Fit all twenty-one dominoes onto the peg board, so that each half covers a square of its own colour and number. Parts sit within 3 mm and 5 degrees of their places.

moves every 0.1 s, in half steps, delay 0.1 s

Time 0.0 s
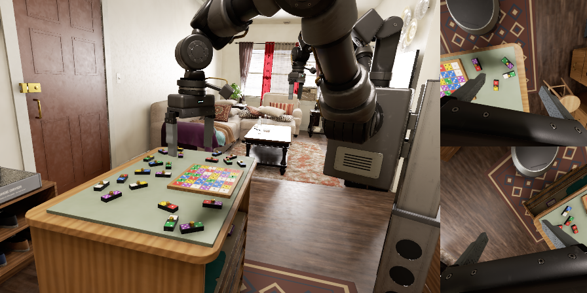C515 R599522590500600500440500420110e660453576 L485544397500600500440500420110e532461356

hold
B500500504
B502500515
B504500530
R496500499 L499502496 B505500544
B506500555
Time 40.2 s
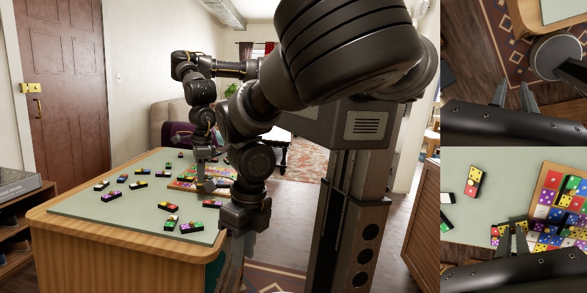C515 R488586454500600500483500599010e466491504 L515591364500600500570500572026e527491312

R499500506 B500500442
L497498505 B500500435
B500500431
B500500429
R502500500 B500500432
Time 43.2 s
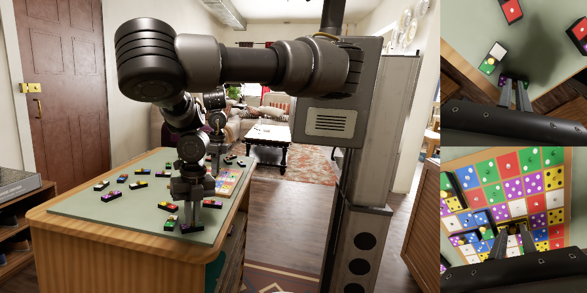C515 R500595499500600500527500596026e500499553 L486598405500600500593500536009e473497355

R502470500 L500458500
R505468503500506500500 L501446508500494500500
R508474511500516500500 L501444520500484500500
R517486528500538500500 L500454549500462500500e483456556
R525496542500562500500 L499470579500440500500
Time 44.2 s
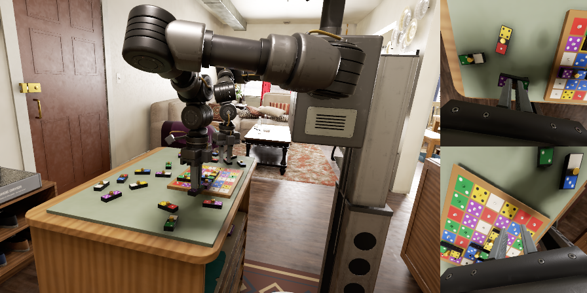C515 R511588515499600500593501538026e508494569 L485583438500600500531500595009e466485385

R544500568500606498500 L499498628500398500500
R544500568500606498500 L497498630502398500500
R544500568502604500500 L499500628502398502500e525504615
R542500568502606500500 L501500628500398502500e534496620
R539500566500604500500 L499500626500400500500e539508611
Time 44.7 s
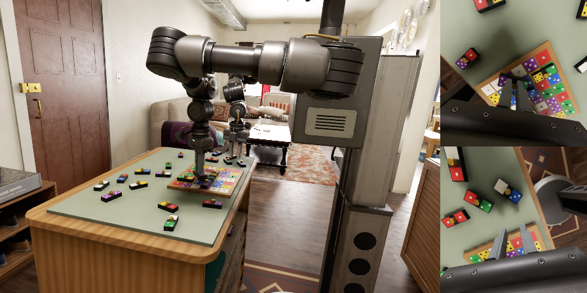C515 R522588533500600500584500445026e523494586 L485583472500600500443500582009e469488416

R533506561500592500500 L501504613502412500500
R523510551500576498500 L499510591500426502500
R519512531500552498500 L498514561500448502500
R521512515500532500500 L498514535502468500500
R512508502502516500500 L498508514502486500500
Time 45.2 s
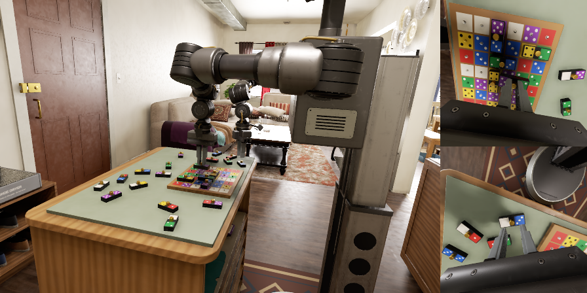C515 R530590546500600500530499405026e540496600 L485586496500600499404500530009e479493440

R506502499
R500500498500500500500
hold
R500500500
R500502500 L500502500
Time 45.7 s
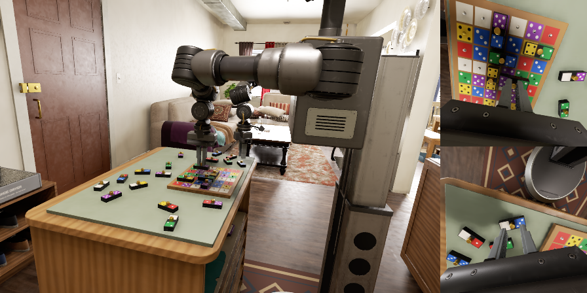C515 R531591547500600500526500403026e541497600 L485586497500600500403500526009e480495441

R498512500 L498518498500498500500
R494524501 L496534499
R494528501 L496534501
R498524500e495512493 L500524500
R500516500 L500516500500500502500
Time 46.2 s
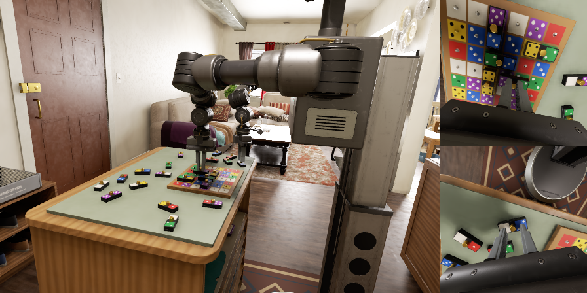C515 R530596547500600500526500403026e541500600 L485592497500600500403500525009e480499442

R502508498500500500474 L502512498500500502516
R502504498500500500500
L500502500
hold
hold
